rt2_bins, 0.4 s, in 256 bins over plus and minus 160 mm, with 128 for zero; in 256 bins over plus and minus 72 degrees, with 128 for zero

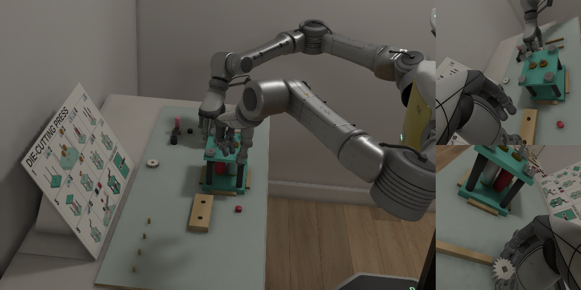R 684 -195 30, -1 0 -100, 30 95 0, 28, tips 15 29 134, 26 73 135, 7 73 135, -11 44 68. L 597 237 230, 0 0 -100, -63 78 0, 30, tips 15 -28 134, 26 -73 135, 7 -74 135, -11 -44 71. Base. Camera 562 1414 958, 6 -86 -51, -99 -10 5

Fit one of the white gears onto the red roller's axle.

0 128 128 143 128 128 128 222 128 128 128 128 127 128 128 128 128 128 128 124 128 128 128 128 128 128 182 128 128 128 128 128 128 128 128 128 128 128 128 128 128 128
